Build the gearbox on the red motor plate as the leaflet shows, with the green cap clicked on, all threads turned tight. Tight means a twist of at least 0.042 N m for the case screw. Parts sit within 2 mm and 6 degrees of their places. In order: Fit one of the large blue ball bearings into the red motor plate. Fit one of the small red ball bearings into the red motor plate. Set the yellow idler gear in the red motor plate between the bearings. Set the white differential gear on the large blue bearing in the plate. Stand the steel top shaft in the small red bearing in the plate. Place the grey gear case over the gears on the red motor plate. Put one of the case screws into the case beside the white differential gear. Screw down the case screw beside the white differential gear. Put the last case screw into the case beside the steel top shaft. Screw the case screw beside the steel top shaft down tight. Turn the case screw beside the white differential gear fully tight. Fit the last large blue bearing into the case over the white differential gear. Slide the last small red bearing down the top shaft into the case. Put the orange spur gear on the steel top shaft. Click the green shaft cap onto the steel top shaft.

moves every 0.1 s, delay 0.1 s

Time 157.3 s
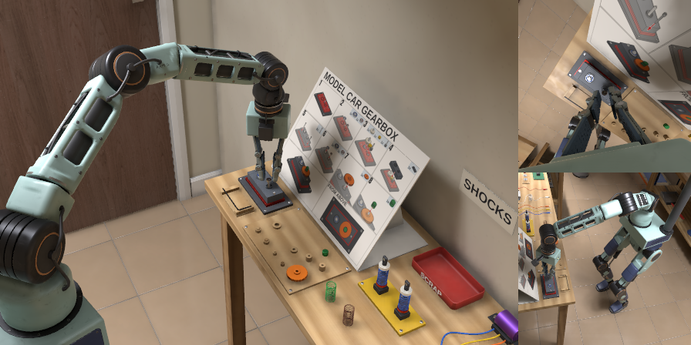C539 R499758572500600499599500484018e429661525

R500502500
R500504500
R500507500
R500508500
R499511499
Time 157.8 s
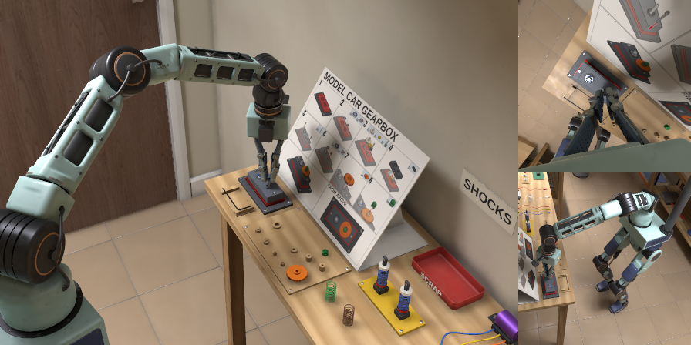C539 R499759572501600500599499484009e429662525

R499514499499500501500
R499516499e500511505
R499518499
R499517500
R499517499
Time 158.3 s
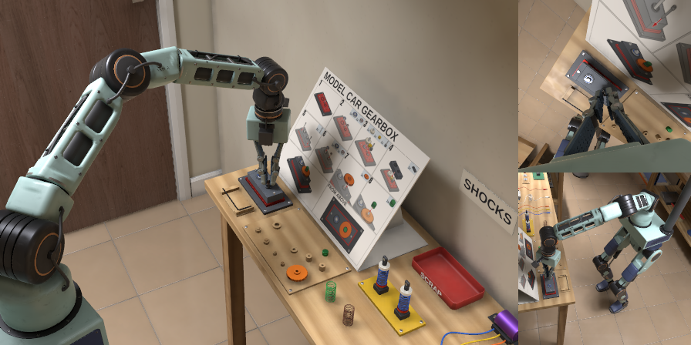C539 R499762572500600499599499484009e429664527

R499518499
R499518499
R499517499
hold
hold
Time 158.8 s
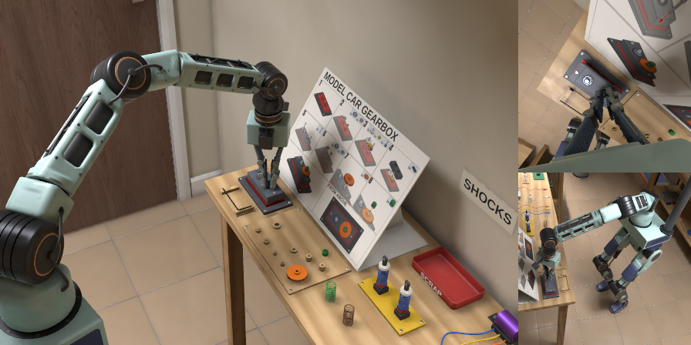C539 R499764572501600500599499484009e429665527

R499510500
R500505500
R500502500
R500501500
hold
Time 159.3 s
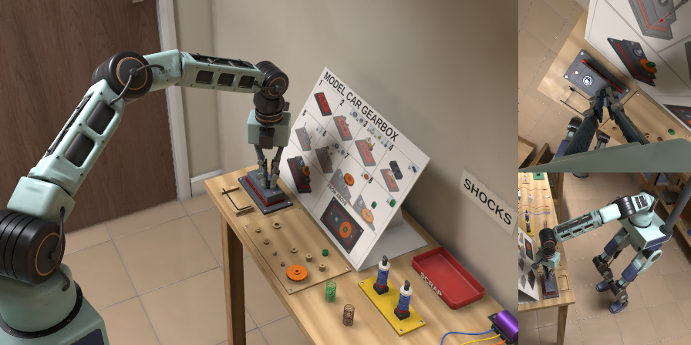C539 R499764572500600499599500484009e429665527

hold
R500488500500500500540
R500476499500501500540
R501469491502504498540
R504472481504507497540
R507484467507513495533
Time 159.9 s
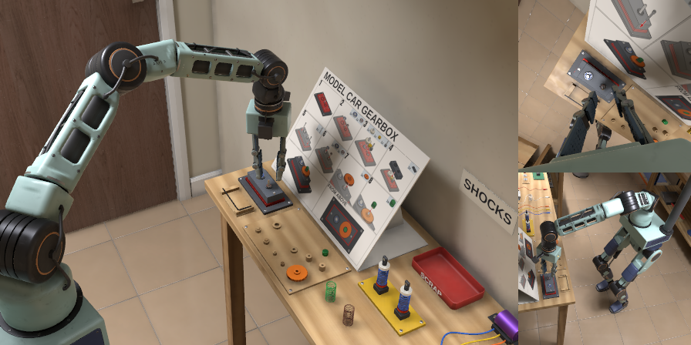C539 R499753568502600502598498478050e426655523

R509499455509518494500
R509505450509521493500
R509506448509521493500
R509507448509520493500
R510507447509521492500e499476477
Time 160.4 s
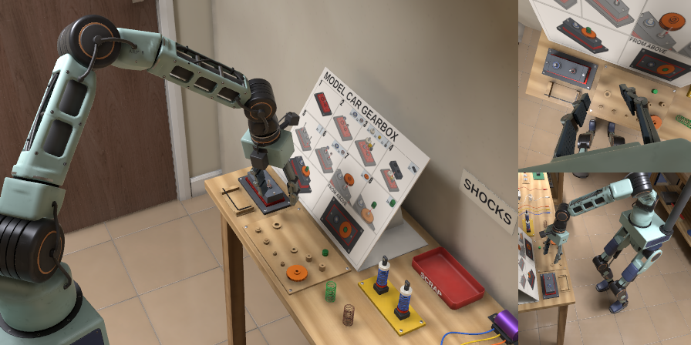C539 R505754539521596518580493440069e420637512

R510506448510522492500e504478474
R509506450509521493500
R509506454508518494500
R508504462507515494500
R507504466506514495500e514490474
